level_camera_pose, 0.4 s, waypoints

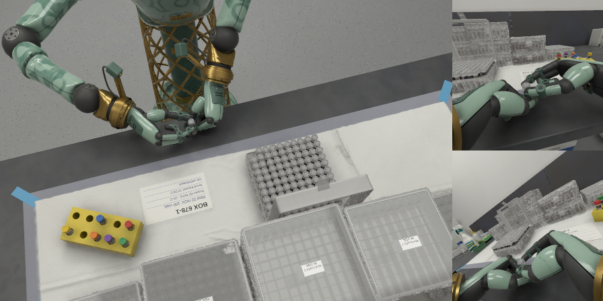R -88 659 383, 93 24 29, 30 0 -96, 2, tips 13 29 104, 14 49 105, 6 37 59. L -88 707 390, -59 74 -32, -42 5 90, 0, tips 33 -57 90, 19 -38 46, 5 -36 42. Camera 705, -2 90 44, 100 2 0
R478665346593524529530500404002t500500500i500500500m500500500 L478677347441574468458505590000t500500500i500500500m500500500

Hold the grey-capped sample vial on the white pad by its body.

R478665346593524529529500404001t501509497i501492497m500500495 Lt495484487i500500498m500499500
